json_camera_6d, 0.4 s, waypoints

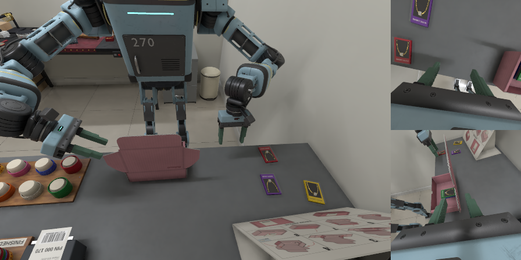R -280 53 520, 79 40 47, 9 68 -72, 44. L 139 39 688, -1 85 53, -99 5 -10, 73. Base. Camera 1374, 3 -72 -69
{"right": {"position": [-0.280, 0.053, 0.520], "rotation": [0.608, -0.612, -0.506, 0.086, 0.684, -0.724], "gripper": 0.044}, "left": {"position": [0.139, 0.039, 0.688], "rotation": [0.116, 0.525, -0.843, -0.993, 0.053, -0.104], "gripper": 0.073}, "base": [0.000, 0.000, 0.000]}

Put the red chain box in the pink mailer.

{"right": {"position": [-0.280, 0.053, 0.520], "rotation": [0.608, -0.612, -0.506, 0.087, 0.685, -0.724], "gripper": 0.044}, "left": {"position": [0.283, 0.031, 0.710], "rotation": [0.155, 0.521, -0.840, -0.988, 0.081, -0.132], "gripper": 0.073}, "base": [0.000, 0.000, 0.000]}
